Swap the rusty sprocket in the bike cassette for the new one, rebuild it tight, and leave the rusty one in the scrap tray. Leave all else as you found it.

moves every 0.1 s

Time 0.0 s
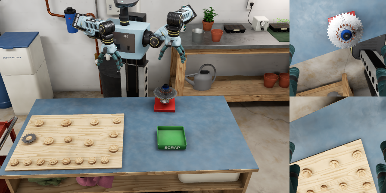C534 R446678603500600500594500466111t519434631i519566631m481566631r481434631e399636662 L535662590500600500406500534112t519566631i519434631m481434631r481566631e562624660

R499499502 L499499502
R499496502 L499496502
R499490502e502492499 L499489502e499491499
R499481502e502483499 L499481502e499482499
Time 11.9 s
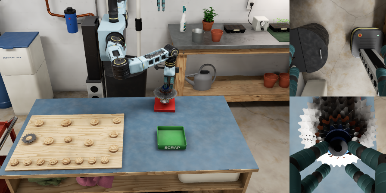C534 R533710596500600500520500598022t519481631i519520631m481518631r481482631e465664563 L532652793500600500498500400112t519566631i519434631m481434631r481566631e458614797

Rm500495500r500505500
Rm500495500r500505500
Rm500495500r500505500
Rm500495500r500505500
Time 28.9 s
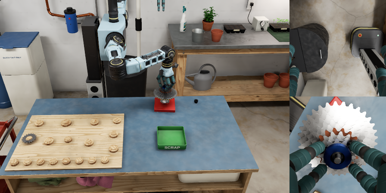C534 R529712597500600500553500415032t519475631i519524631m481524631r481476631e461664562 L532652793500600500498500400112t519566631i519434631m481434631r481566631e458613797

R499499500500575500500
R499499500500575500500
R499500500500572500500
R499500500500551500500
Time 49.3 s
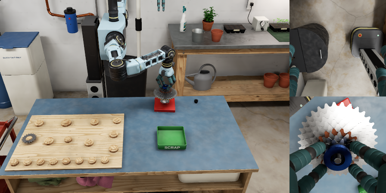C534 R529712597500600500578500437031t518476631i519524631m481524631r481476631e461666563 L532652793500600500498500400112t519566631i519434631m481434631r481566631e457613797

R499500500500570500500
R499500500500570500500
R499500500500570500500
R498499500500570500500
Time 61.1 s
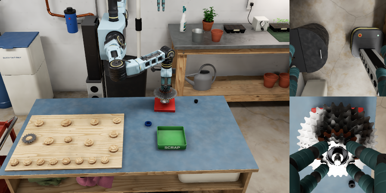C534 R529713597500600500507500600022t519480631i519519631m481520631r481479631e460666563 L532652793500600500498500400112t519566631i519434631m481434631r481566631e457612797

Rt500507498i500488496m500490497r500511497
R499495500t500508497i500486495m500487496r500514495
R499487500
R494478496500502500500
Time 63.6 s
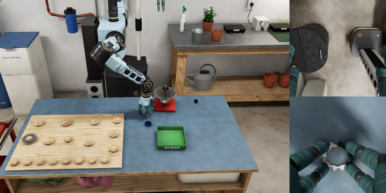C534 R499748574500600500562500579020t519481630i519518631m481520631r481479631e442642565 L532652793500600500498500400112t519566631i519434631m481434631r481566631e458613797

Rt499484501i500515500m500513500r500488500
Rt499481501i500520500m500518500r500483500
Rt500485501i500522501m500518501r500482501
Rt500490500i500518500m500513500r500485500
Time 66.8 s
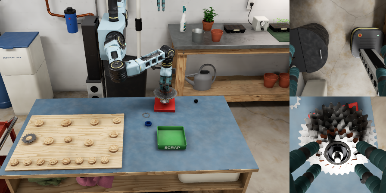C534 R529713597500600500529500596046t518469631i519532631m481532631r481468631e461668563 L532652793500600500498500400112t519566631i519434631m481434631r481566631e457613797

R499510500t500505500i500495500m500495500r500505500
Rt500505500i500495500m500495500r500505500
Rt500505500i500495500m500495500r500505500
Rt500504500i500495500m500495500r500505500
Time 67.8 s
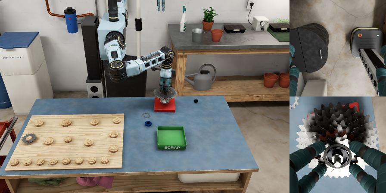C534 R529714597501600500529500596031t519476631i519523631m481524631r481475632e460668563 L532652793500600500498500400112t519566631i519434631m481434631r481566631e458613797

Rt500510497i500486495m500486495r500515495
R499497500
R499489500m500486496
R499477499
R499464498
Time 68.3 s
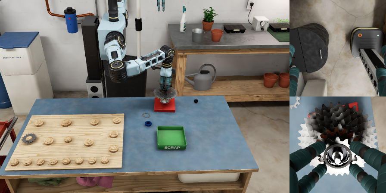C534 R529711597500600500529500596031t519477631i519524631m481524631r481476631e461668563 L532652793500600500498500400112t519566631i519434631m481434631r481566631e458613797

R497467490500501500500
R496484478500503500500
R494507465500505501500
R493523455500507500500
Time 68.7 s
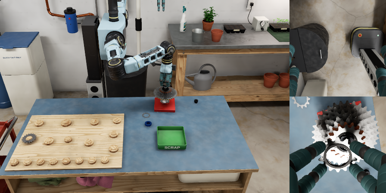C534 R528705591500600500532500595031t519477631i519524631m481524631r481476631e458662562 L532652793500600500498500400112t519566631i519434631m481434631r481566631e457613797

R492532450500508500500
R491535448500508499500
R491537449500508499500
R492539450499508500500
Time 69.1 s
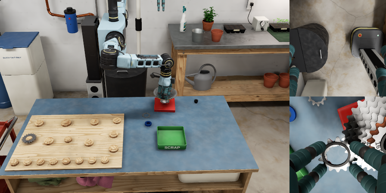C534 R525716574500600501540499592031t519477631i519524631m481524631r481476631e450649563 L532652793500600500498500400112t519566631i519434631m481434631r481566631e458613797

R493543455499508500500
R494550464499508500500
R495555476499507500500
R496556488499507499500
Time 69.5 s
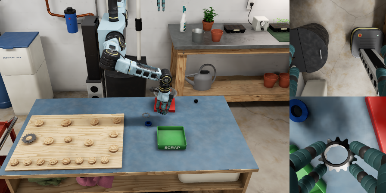C534 R523733560500600501549500587031t519477631i519524631m481524631r481476631e451652562 L532652793500600500498500400112t519566631i519434631m481434631r481566631e458613797

R497549496499506499500
R498537501500505500500
R499523502500503500500
hold
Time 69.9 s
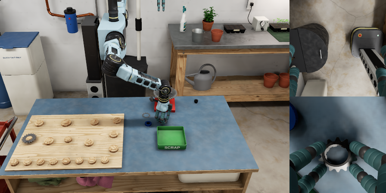C534 R523747559500600501554500584027t519479630i519522631m481523631r481477631e454659562 L532652793500600500498500400112t519566631i519434631m481434631r481566631e457613797

Ri500487496m500487496r500514496
Rt500504499i500492498m500493498r500508498
Rt500502500i500495499m500497500r500505499
Rm500498500r500504499
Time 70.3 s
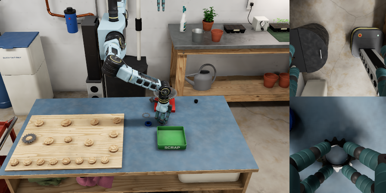C534 R523748559500600500554500584015t519484629i519515629m481513629r481486629e454659562 L532652793500600500498500400112t519566631i519434631m481434631r481566631e458613797

Ri500496499m500499500r500503499
Rt500499501i500499500m500502501r500499500
Rt500494501i500506501m500508501r500493501
Rt500490502i500510502m500512502r500489502
Rt500490502i500511502m500511502r500489502
R499501500t500492501r500491501
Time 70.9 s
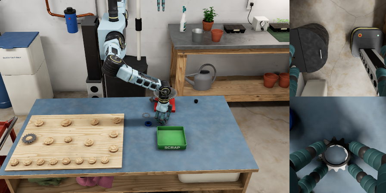C534 R523747559500600500554500584032t519476631i519524631m481524631r481476631e454659562 L532652793500600500498500400112t519566631i519434631m481434631r481566631e458613797

Rt500494501r500493501
hold
R499500500t499496501
R499495500
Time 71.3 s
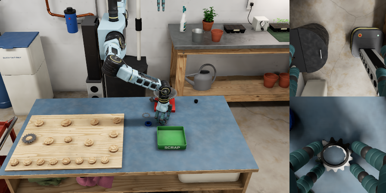C534 R523747559500600500554500584038t518472631i519526631m481526631r481472631e454659562 L532652793500600500498500400112t519566631i519434631m481434631r481566631e458613797

R498488499
R497483500t500501500r500501500
R497482501t501503500r500502500
R498487501t501503499
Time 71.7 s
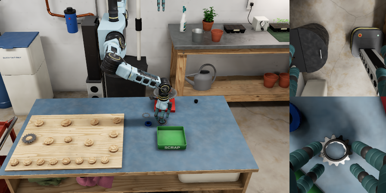C534 R522742559500600500554500584038t519472632i519526631m481526631r481472631e453656562 L532652793500600500498500400112t519566631i519434631m481434631r481566631e458613797

hold
hold
hold
hold
hold
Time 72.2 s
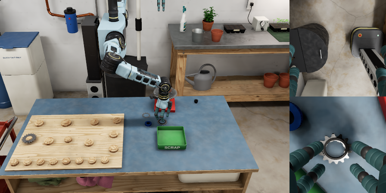C534 R523741559500600500554500584037t519474631i519526631m481526631r481473631e453655562 L532652793500600500498500400112t519566631i519434631m481434631r481566631e458613797

R498507499t500505500i500495500m500495500r500506500
R497514497
R497516498i500495500m500495500r500506500
R498514499t500504500i500495500m500495500r500506500
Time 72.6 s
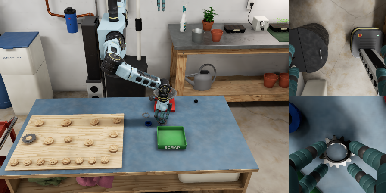C534 R522745558500600501554500584028t519478631i519522631m481522631r481478631e453657562 L532652793500600500498500400112t519566631i519434631m481434631r481566631e458613797

Rt500504500i500495500m500495500r500506500
Rt500504500i500495500m500495500r500506500
Rt500504500i500495500m500495500r500506500
Rt500504500i500495500m500495500r500506500
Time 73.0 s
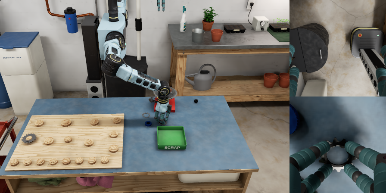C534 R522747558500600500554500584017t519483631i519516631m481516631r481485631e454658562 L532652793500600500498500400112t519566631i519434631m481434631r481566631e458613797

Rt500504500i500495500m500495500r500506500
Rt500504501i500499500m500499500r500501500
Rt499500500i500498499m500498499r500503499
Rt500503498i500493497m500493497r500508496
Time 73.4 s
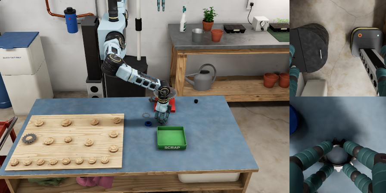C534 R522747558500600500554500584013t519486632i519515632m481515632r481486632e454658562 L532652793500600500498500400112t519566631i519434631m481434631r481566631e458613797

Rt500506497i500488495m500488495r500513495
R499500500t500509496i500484494m500485494r500516493
hold
hold
R499491500
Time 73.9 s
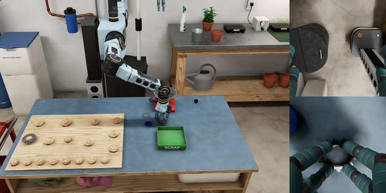C534 R522747558500600500554500584013t519486631i519515632m481515631r481486632e454658562 L532652793500600500498500400112t519566631i519434631m481434631r481566631e458613797

R499480500500501500500
R498463501499502500500
R493452504500503500500
R478459514500503500500
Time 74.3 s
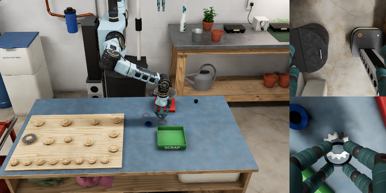C534 R521735559500600500556500583013t519486631i519515632m481515631r481486632e451651562 L532652793500600500498500400112t519566631i519434631m481434631r481566631e457613797

R463475524500503500500
R452497530500503500500
R449514532501503500500
R455530529501503500500
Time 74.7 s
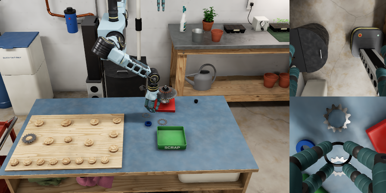C534 R506734569501600499559500581013t519486631i519515632m481515631r481486632e444636567 L532652793500600500498500400112t519566631i519434631m481434631r481566631e458613797

R464539523501503501500
R478537514
R489528507
R495517503501501500500
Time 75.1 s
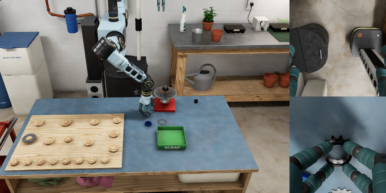C534 R499746573500600500561500579013t519486631i519515632m481515631r481486632e445637566 L532652793500600500498500400112t519566631i519434631m481434631r481566631e458613797

Rt499507498i500486495m500487495r500514495
Rt499506498i500488496m500489496r500512495
hold
Rm500488496r500513495
hold
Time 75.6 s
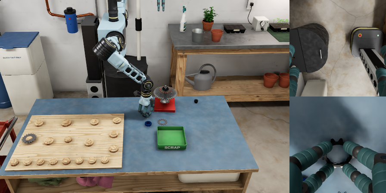C534 R499747574500600500561500579013t519485631i519515632m481514632r481486632e445638566 L532652793500600500498500400112t519566631i519434631m481434631r481566631e458613797

hold
R499499500
R499498500t500502499i500493497m500494497r500507497
Rt500488501i500509500m500509500r500491500
R499498500t500476501i500524500m500524500r500475500
Rt500475500i500527500m500528500r500472500
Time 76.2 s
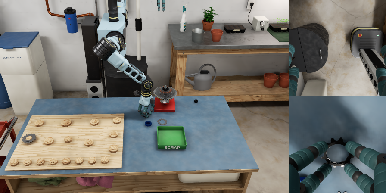C534 R499747574500600500561500579032t519474632i519523632m481522632r481478632e445637566 L532652793500600500498500400112t519566631i519434631m481434631r481566631e458613797

R499497500
R500492500500498500500m500510499r500490499
R500484500500495500500r500496499
R500467500500492500500
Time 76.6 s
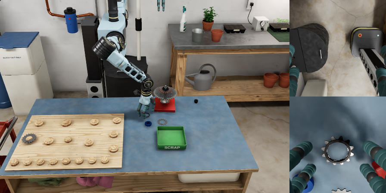C534 R499744574500600500560500580067t519458631i519541631m481541631r481459632e444636567 L532652793500600500498500400112t519566631i519434631m481434631r481566631e458613797

R500452501500489500500
R502441504500486500500
R506437507500485500500
R512437511500485500500
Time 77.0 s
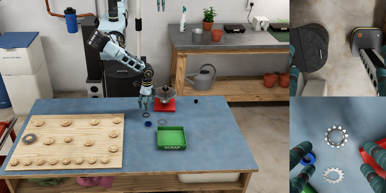C534 R500726575500600500547500588067t519458631i519542631m481542631r481458631e437627572 L532652793500600500498500400112t519566631i519434631m481434631r481566631e458613797

R518440515500485500500
R526447522500484500500
R534456528501484500500
R542470534501484500500
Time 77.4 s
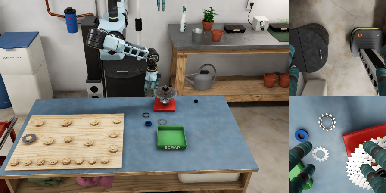C534 R508707581500600499530501595067t519458631i519542631m481542631r481458631e437627572 L532652793500600500498500400112t519566631i519434631m481434631r481566631e458613797

R546483538501485500500
R546494538500486500500e556540481
R541501533501488499500e552530490
R529508524501491499500e538517497
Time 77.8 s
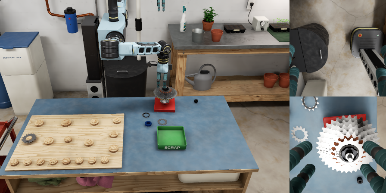C534 R524703593499600499513501599067t519458631i519542631m481542631r481458631e454638566 L533652793500600500498500400112t519566631i519434631m481434631r481566631e458613797

R516512514501494499500e522507500
R506511507501496499500
hold
hold
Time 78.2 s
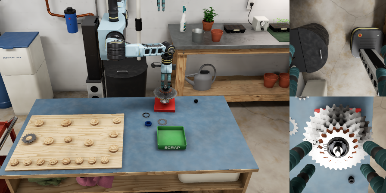C534 R528707597500600500507500600067t519458631i519542631m481542631r481458631e460640566 L532652793500600500498500400112t519566631i519434631m481434631r481566631e457613797

R500500500
hold
hold
R499506500t500505500i500495500m500495500r500505500
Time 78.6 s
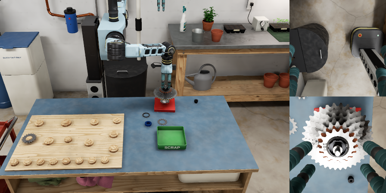C534 R529707597500600500507500600067t519458631i519542631m481542631r481458631e460640566 L532652793500600500498500400112t519566631i519434631m481434631r481566631e458613797

R500513500
R500519500t500505500i500495500m500495500r500505500
R499520500t500505500i500495500m500495500r500505500
R499516500t500505500i500495500m500495500r500505500
